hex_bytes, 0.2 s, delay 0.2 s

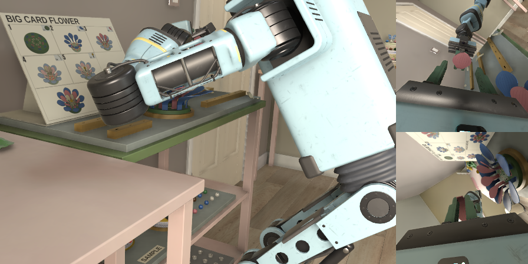R -26 74 1385, -64 7 -76, 25 96 -12, 15. L -13 62 1300, 22 7 97, 23 97 -12, 66. Base. Camera 1085, 1 25 97, 100 -5 0

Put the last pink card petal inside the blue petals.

800800800800800800E4580C7F889D7E97E57F865F800800800
